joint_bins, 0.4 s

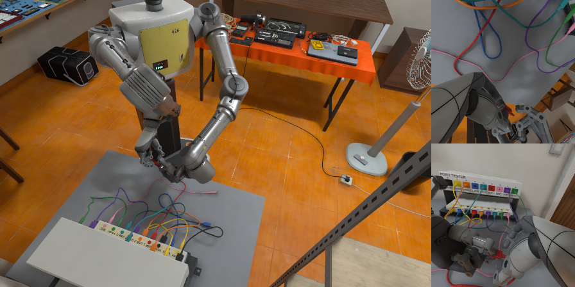R joints 99 26 -134 137 -126 91 45, 405 -254 112, 44 5 -89, 24 -97 7, 14, tips 16 29 122, 18 72 124, 7 47 80, -11 43 71. L joints 74 -2 -77 54 126 -82 75, 418 -244 111, -96 -29 0, -3 9 100, 0, tips 18 -41 122, 19 -61 124, 7 -48 67, -11 -47 60. Torso joints 770. Base. Camera 998 -435 923, -50 42 -76, 60 80 4

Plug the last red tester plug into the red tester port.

129 128 129 128 130 128 128 35 128 128 128 128 128 128 128 128 128 128 128 128 128 127 129 127 128 128 126 0 128 128 128 128 128 128 128 128 128 128 128 128 128 128 128 128
